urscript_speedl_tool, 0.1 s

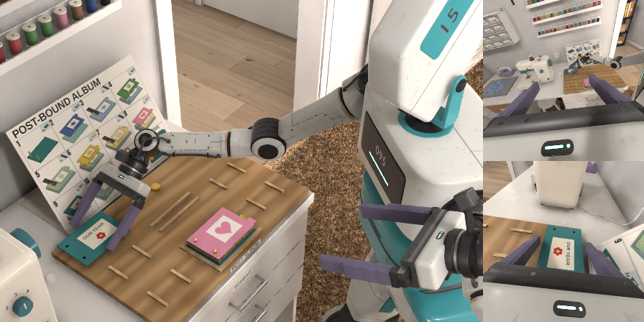R -371 1233 1127, -51 55 -66, -79 0 61, 118. L 162 798 720, -78 37 50, 56 6 83, 128. Base. Camera 1279, -1 66 75, 100 1 0

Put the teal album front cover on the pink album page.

speedl(in_tool([0.000, 0.000, 0.000, 0.00, 0.00, 0.00]), a=5) # right
rq_move(64) # right
speedl(in_tool([0.000, 0.000, 0.000, 0.00, 0.00, 0.00]), a=5) # left
rq_move(0) # left
set_base([0.000, 0.000, 0.00])
